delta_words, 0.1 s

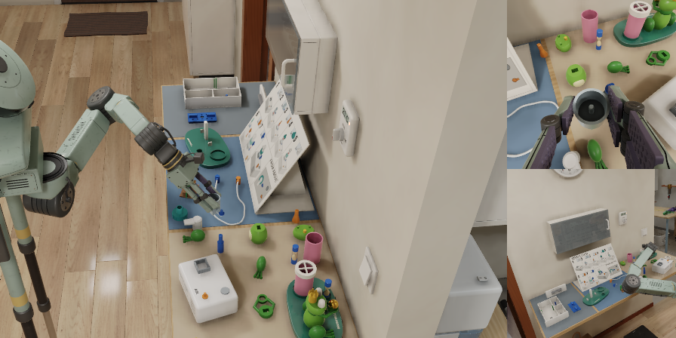R -75 1167 1340, 68 72 -16, -24 1 -97, 39. Base. Camera 1333, 2 62 79, 100 -4 0

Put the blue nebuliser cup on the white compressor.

R left 8 down 8 near 67 cw 7 close 3 B500500500
